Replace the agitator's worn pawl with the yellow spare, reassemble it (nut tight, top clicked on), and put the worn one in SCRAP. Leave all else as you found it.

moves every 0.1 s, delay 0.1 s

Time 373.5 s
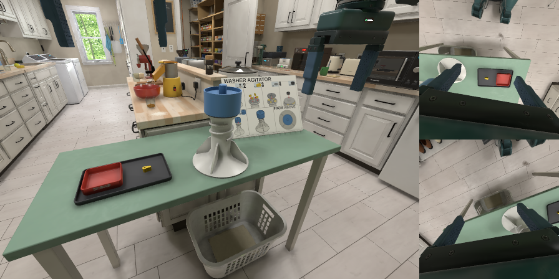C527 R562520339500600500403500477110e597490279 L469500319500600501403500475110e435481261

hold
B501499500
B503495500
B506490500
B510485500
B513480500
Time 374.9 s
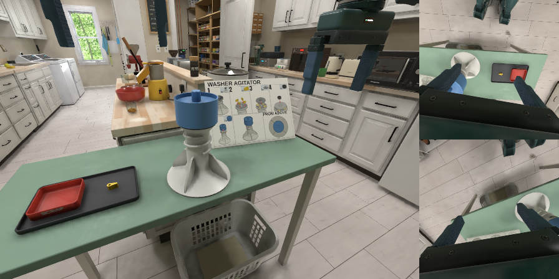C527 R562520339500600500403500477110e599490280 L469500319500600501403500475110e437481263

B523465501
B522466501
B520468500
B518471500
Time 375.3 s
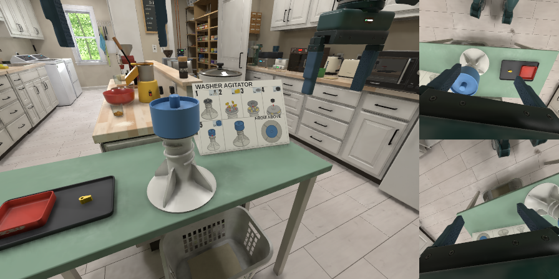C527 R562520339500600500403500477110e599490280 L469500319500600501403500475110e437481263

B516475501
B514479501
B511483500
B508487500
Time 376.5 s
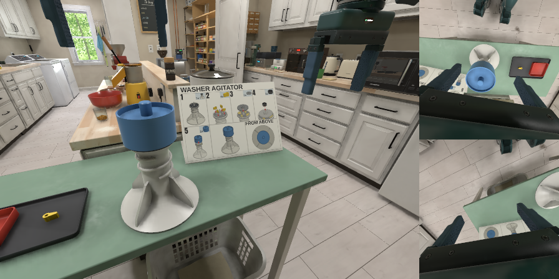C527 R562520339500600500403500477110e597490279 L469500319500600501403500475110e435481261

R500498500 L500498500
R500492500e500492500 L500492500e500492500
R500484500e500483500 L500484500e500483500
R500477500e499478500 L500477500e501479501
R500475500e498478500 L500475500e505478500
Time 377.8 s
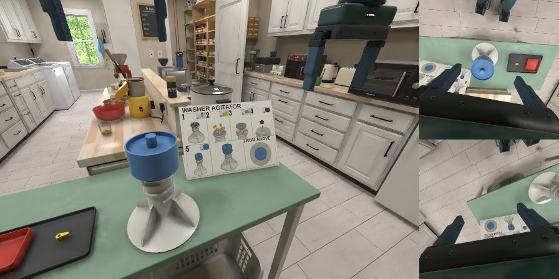C527 R562518339500600500403500477110e597489279 L469498319500600501403500475110e436480261

hold
hold
hold
hold
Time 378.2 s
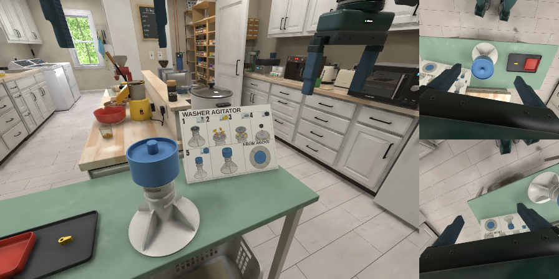C527 R562520339500600500403500477110e597490279 L469500319500600501403500475110e435481261

hold
R501499500
R503498499501501501500
R506497498501503501500
R508496497502504502500 L501500500
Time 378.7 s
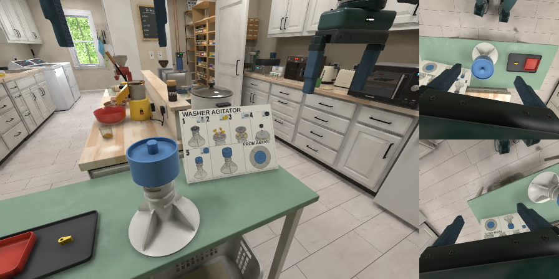C527 R563519339499600501402500478110e598490278 L469500319500600501403500475110e435481261

R510494496503505503500
R512493495503505503500
R514492494503506504500e510502487
R516492493503507505500e512503484
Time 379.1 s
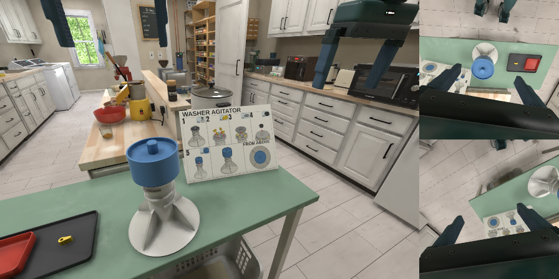C527 R567517337495600505401496485110e603492273 L469500319500600501403500475110e435481261

R517492492504508506500
R518492491504509506500
R520493490504509507500
R520494489504509509500e518514482
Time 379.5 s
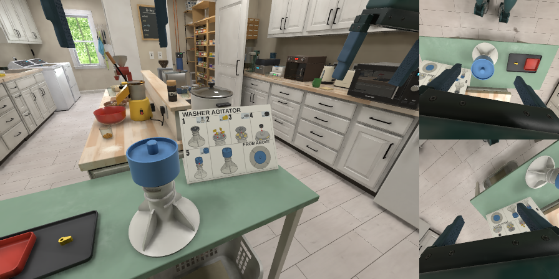C527 R575513333487598512401487497110e610497266 L469500319500600501403500475110e435481261

R520494489504509510500e517515481
R518495489504509510500e517518483
R517497489504509511500e518522485
R516499490504509511500e518524487
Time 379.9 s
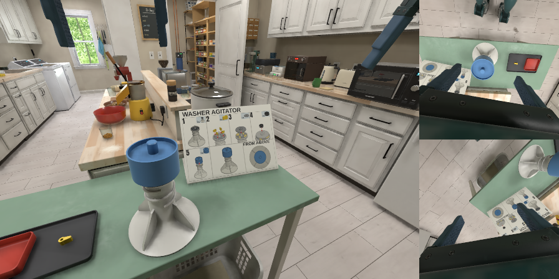C527 R583511328474594522405472509110e618505258 L469500319500600501403500475110e436481261

R514500490503508512500e517527489
R511500491503507513500e515529492
R508501492503506514500e514531495
R505501494503504514500e512531499
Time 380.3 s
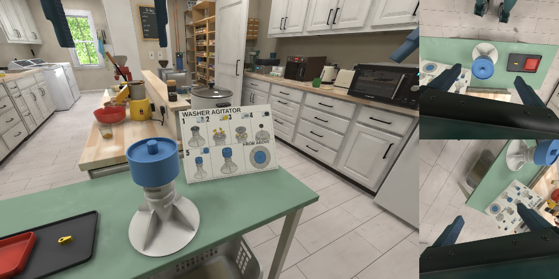C527 R589511324460586531414453518110e625517255 L469500319500600501403500475110e436481261

R501501495502503514500e510531503
R497502496501502513500e507529508
R493501497501501513500e505530511
R491502497500499512500e503528514
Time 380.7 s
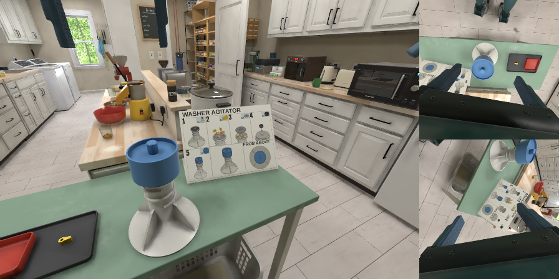C527 R589512322444575536426436520110e629531258 L469500319500600501403500475110e436481261

R489502497498497510500e500525519
R486501497497496508500
R482501499497495506500e495518525
R477502502498493504500e492515531 Le498498500
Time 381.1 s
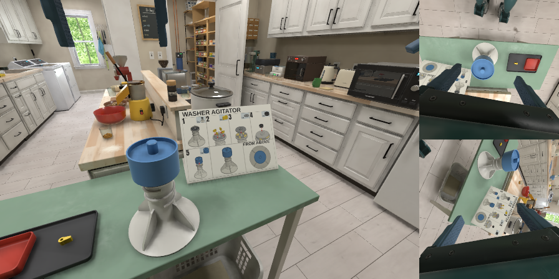C527 R583512321432567531435426519110e628540267 L469500319500600501403500475110e435481261

R472507509497490502500e488511534 Le499500500
R467513517497488499500e486506534 Le500502500
R464518521497487496500e484502533 Le500502500
R462520521498487494500e483498530
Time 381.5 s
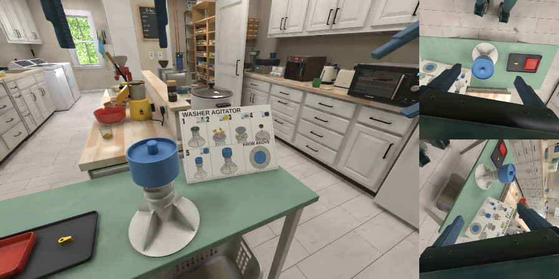C527 R570516327428567517434426512110e622544282 L469500319500600501403500475110e435481261

R462519518499487493500e483494528 Le498498500
R462518515499487491500e482491526 Le499500500
R462517512500487490500e481487524
R463516510501488490500e481486522
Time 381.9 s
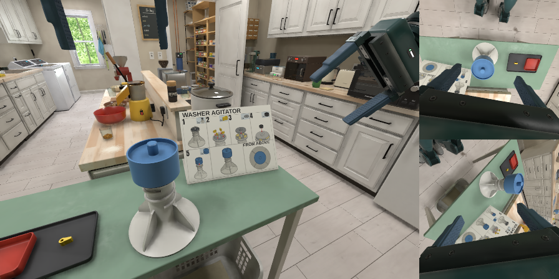C527 R553525334435576501424435499110e614540294 L469500319500600501403500475110e435481262

R466515508501489489500e481485519
R468515506502490488500e481482517
R471514505502491488500e481483515
R475514503503491488500e481481513
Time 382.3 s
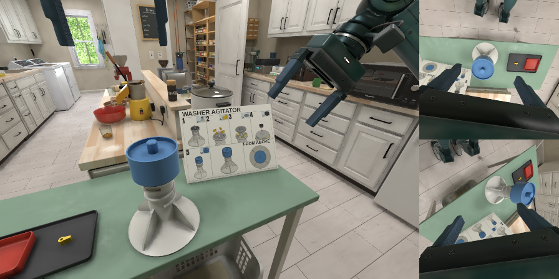C527 R538531337450587494415450484110e605532302 L469500319500600501403500475110e435481262

R479513503503492488500e483482510
R482511503503493488500e483481508
R485511503503494488500e484481506
R487510502503495489500e485481504
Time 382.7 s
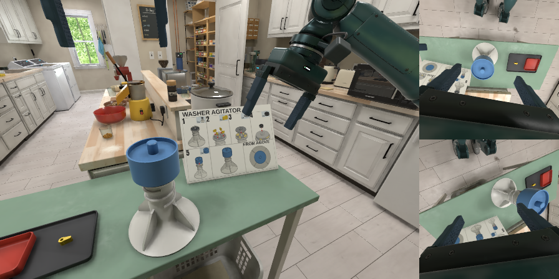C527 R529536339468595492410468472110e597524306 L469500319500600501403500475110e435481262

R490508502503495489500e486482503
R493507503504496490500e487483502
R495506503504497491500e489484500
R497505503503497492500e490487500
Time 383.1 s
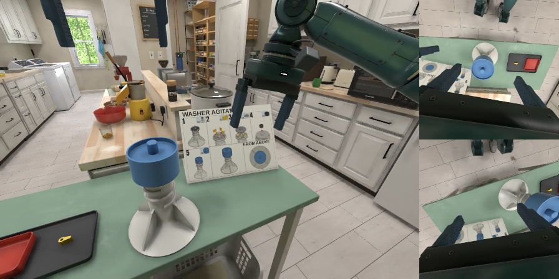C527 R525540340485599496408484465110e592516307 L469500319500600501403500475110e435481262

R499504503502498492500e491488500
R500504502502499493500e492489499
R500502502502499495500e494492499
R500502502501499496500
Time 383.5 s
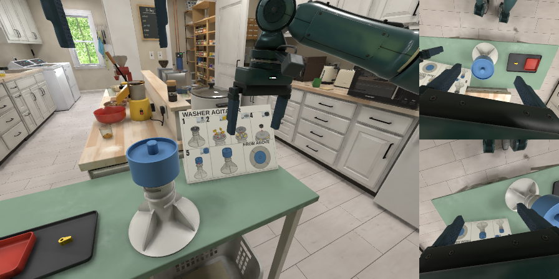C527 R525542341496600499408496462110e588512307 L469500319500600501403500475110e435481262

R500501501501499497500
R500501501501499498500e497495499
hold
hold
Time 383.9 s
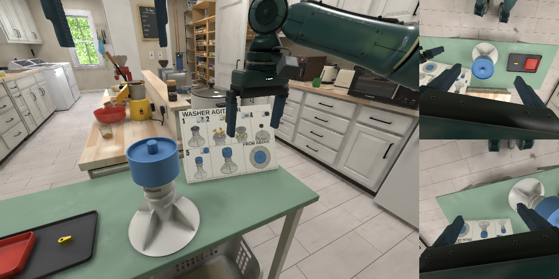C527 R525542342500600500408500460110e587510307 L469500319500600501403500475110e435481262

hold
R489501500500500500460 L494506497500509500460
R477501501500500500460 L486514493500520500460e474498491
R463502502500500500460 L477521489500530500460e463500488
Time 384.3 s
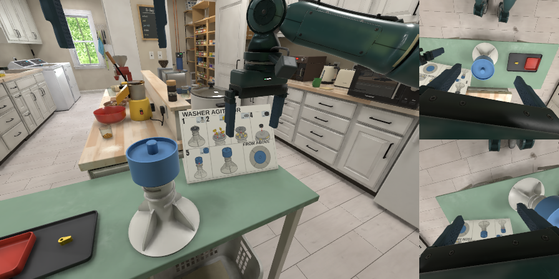C527 R521542342500600500408500460104e583510308 L467502318500600501401500484102e429481260

R454503502500500500460 L474525486499537499460e456505489
R451503503500501500460 L473527485499541499460e455511491
R451503503500501500465 L473528485500541500464e456515492
R451503503 L473528485500541500500e459518493
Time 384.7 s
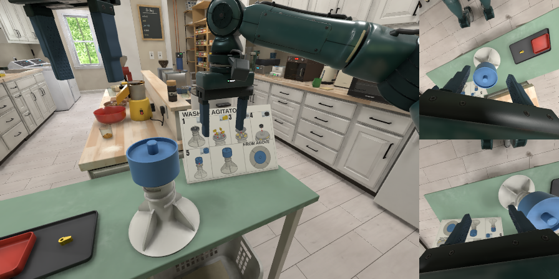C527 R502543343500600500408500461068e565507313 L456513312501600501408500540066e410485255

R451503503 L473528484499541500500e461520493
R451503503 L472528484499541500500e463522492
R452503503 L472527485499541500500e465524491
R456502503 L473527485499542500500e468526491
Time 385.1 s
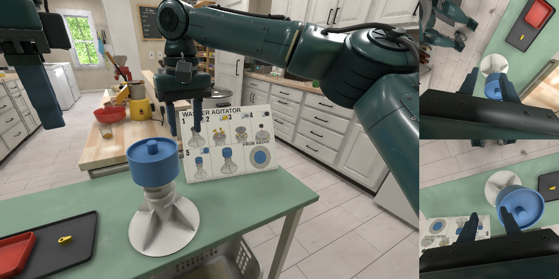C527 R480545344500600499408500461046e544508314 L444525305500600500449500586044e393495252

R462502503 L474527485500541500500e470526489
R474502502 L476525486500537500500e474525488
R484501501501500501500 L479522488499533500500e479522489
R493500501 L485515492499524500500
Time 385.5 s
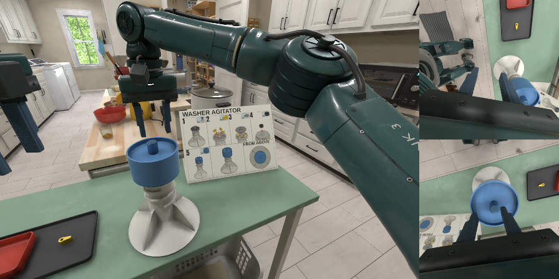C527 R466545345500600499408500461046e530510311 L433536299500600500506500600044e382505247

L491509495500515500500
L496504497500507500500
L499501499
hold
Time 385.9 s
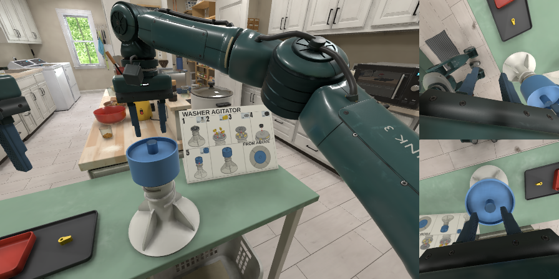C527 R465545345500600500408500461046e529510311 L429540297500600500525500597044e379508245

hold
R499508499
R498516498
R499520499
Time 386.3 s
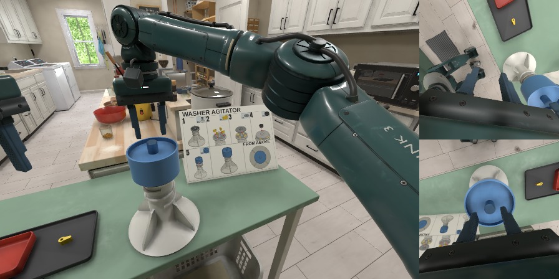C527 R464549345500600500408500461046e530511312 L429540297500600500525500597044e379508246

R500519500
R500516500
R499512499
R500507500
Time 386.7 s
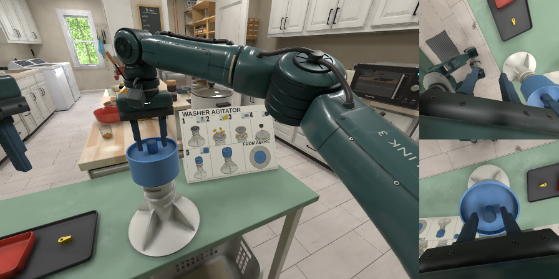C527 R464556345500600500408500461046e532514314 L429540297500600500525500597044e379508246

R500502500
hold
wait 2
R500500500500500499460
R500500500500500499460
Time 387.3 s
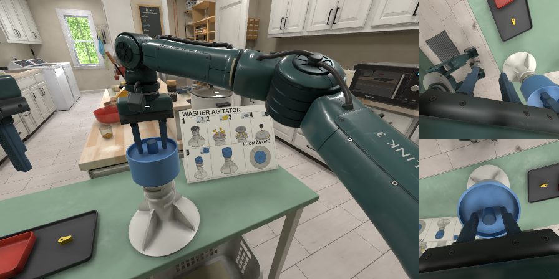C527 R464556345500600500408500461046e531514314 L429540297500600500525500597044e379508246

R500500500500500500460
R500500500500500500463
hold
hold
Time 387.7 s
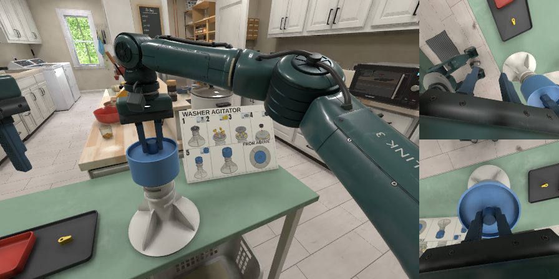C527 R464556345500600500408500461025e531514314 L429540297500600500525500597044e379508246

hold
R500498500
R500495500
R500493500
R500494500
R500497500
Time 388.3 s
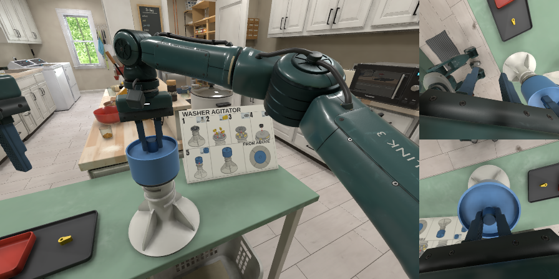C527 R464555345500600500408500461025e531513314 L429540297500600500525500597044e379508246

hold
R500499500
hold
R500497500
R500487500e497492495
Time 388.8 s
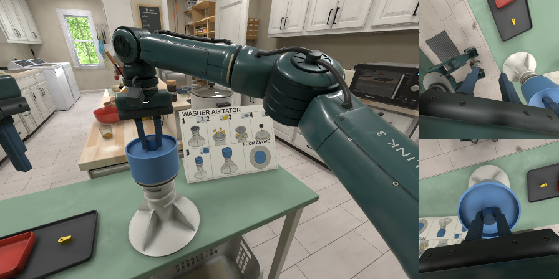C527 R464554345501600500408500461025e531513313 L429540297500600500525500597044e379508246

R500475500e494488492
R501465501e491488489
R504461502e490488487 L501501501500501500500
R514470505e503490493 L507503510500508500500
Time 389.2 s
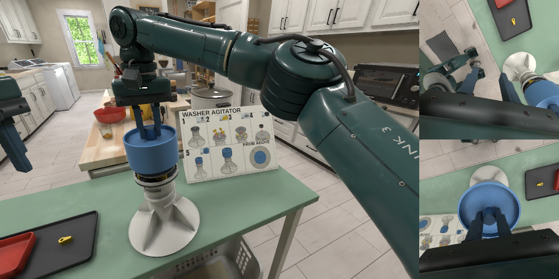C527 R465543345500600500408500461025e527508309 L429540297500600500525500597044e379508246

R526483508e520492502 L515504521500517500500
R540495513e537495509 L524507532500526500500
R548501516e545498510 L529509539500533500500
R551503516e547501509 L531509542500535499500
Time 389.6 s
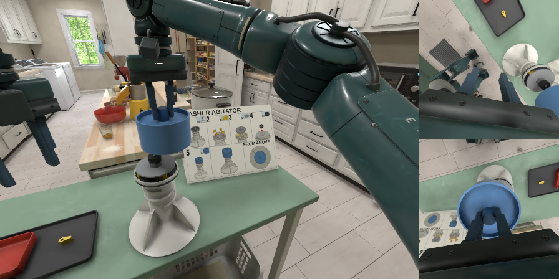C527 R478536349500600500408500461025e541505312 L437542308500600500553500585044e387508259

R551504516e545504507 L531509543500536499500
R550508516e543505504 L531510543501536500500
R550512516500500500500e542507502 L532510543501536500500
R547520514e540512503 L532509543501535499500
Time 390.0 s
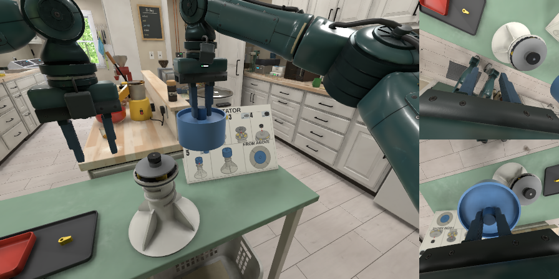C527 R500539356500600500408500461025e560508314 L451546326500600499589501545044e403511276

R542529513e537516502 L530509541501535499500
R533538510e532518502 L525512534501532500500
R524545507e527520502 L519514526501527500500
R514549504e519521503 L510514516501520500500
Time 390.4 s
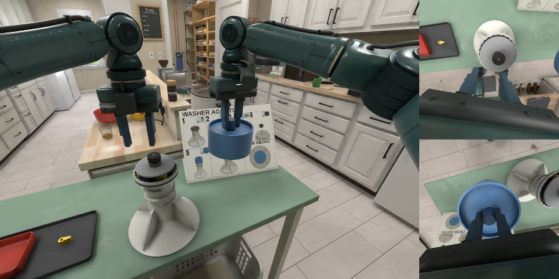C527 R517553362500600500408500461025e575516315 L463551342500600499600500497044e419515286

R507552502e514522504 L504513507500513500500
R503552500e509522505 L500508502500506500500
R501552499e507521504
R500553499e503521505
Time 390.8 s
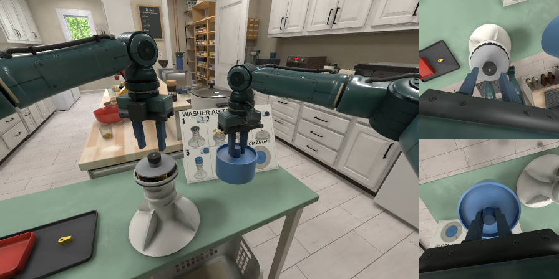C527 R520576363500600500408500461025e579525316 L465556345500600499598500480044e420517287

R500553500e501521505
R500549500e499520505
R500542499
R500530499
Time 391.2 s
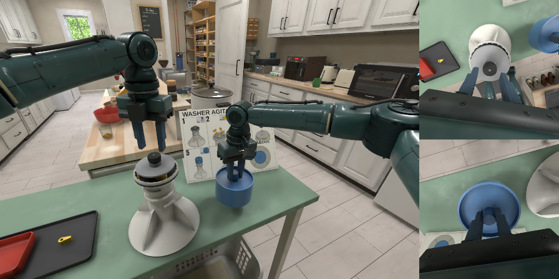C527 R520599363500600500408500461025e580534318 L465556345500600500598500480044e420517287

R501519500
R500512500
R500509500
R500505500
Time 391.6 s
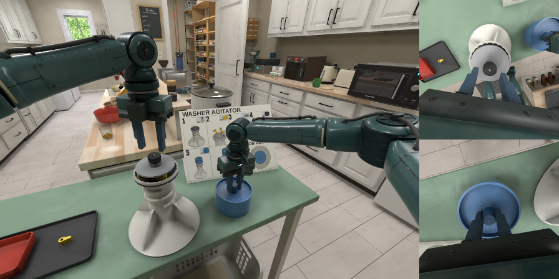C527 R520607362500600500408500461025e579537319 L465556345500600500598500480044e420517287

hold
hold
L501504501500509500500
L501508501500516500500
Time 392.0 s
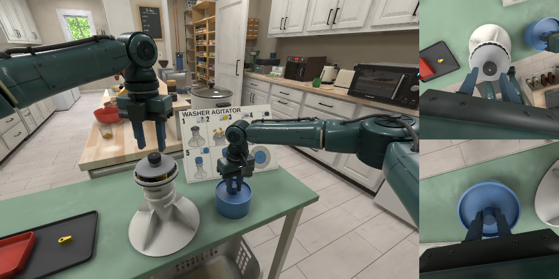C527 R520608363500600500408500461025e579538319 L465556345500600500597500475044e420518288

L501511501500517499500
L500513501500515499500
L500513500500509500500
L500512500
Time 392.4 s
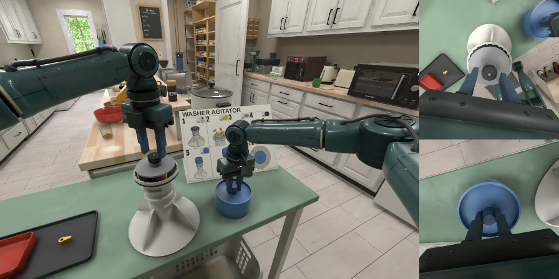C527 R520608363500600500408500461025e579538319 L465561346500600500590500456044e418521288

L500507500
L500502500
hold
hold
R500500500
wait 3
R500500500500500500519 L500500500500500500460
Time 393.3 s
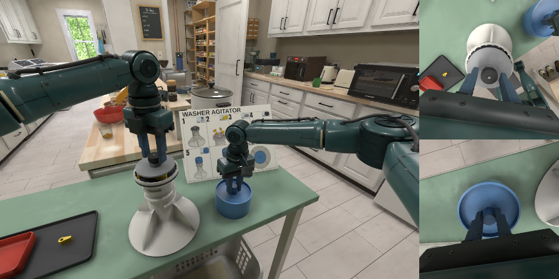C527 R520608363500600500408500461025e579537319 L465563345500600500590500456044e418522288

L500500500500500500460
L500500500500500500460
L500500500500500500467
hold
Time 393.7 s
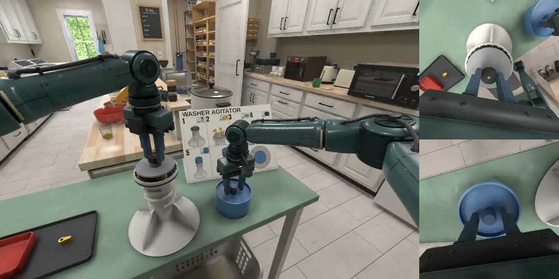C527 R520608363500600500408500461044e579537319 L465563345500600500590500456031e418522288

hold
R500496500 L500500500500492500500
R500485500 L499500500500471500500
R500472500 L499500500501453501500e500496499
R500459500 L499500500501446501500
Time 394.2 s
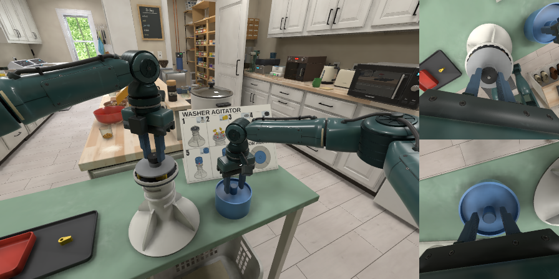C527 R520603363500600500408500461044e580535318 L465563345500600500599500483031e418521288

R499450500 L500500500501446501500e501493498
R499447500 L500500500500446501500
R500448500e496477496 L500500500500446501500
R500448501e494477496 L500500500500446501500
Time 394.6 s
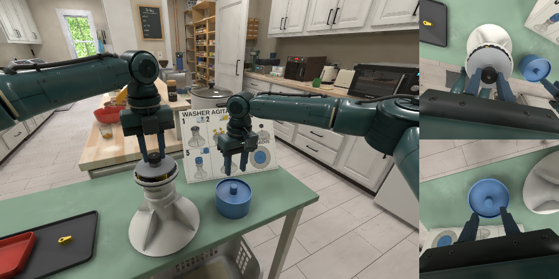C527 R520582362500600501408500461044e580526317 L465563345501600500580499561031e418519287

R500450501e492480497 L500500500500446501500
R500454501e492481496 L500500501500446502500e504492498
R500461501e492483496 L500500501500446501500
R500473500 L500500501500445501500
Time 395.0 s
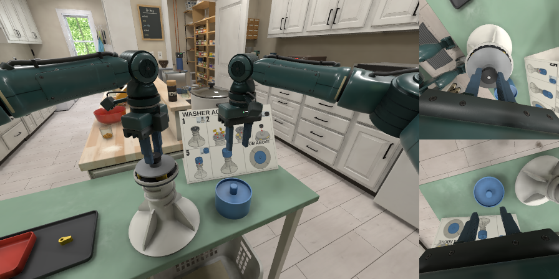C527 R520560363500600500408500461044e577517315 L465563345500600500511500599031e418516287

R500486500 L500500501500446501500e503493498
R500495501 L500500501500446500500
L500500502500446500500e504492498
L500500502501446501500
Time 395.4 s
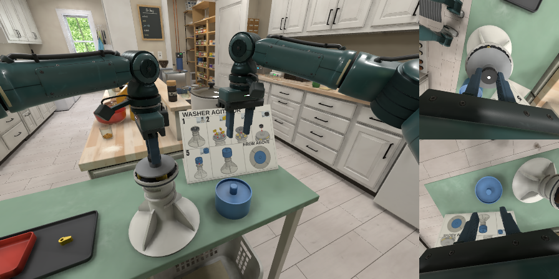C527 R520555362500600500408500461044e576516315 L465563345500600500434500575030e419514286

L500499502501446501500
L500499502501446501500e504492497
L499499502501446501500
L499499502501446501500e504491496
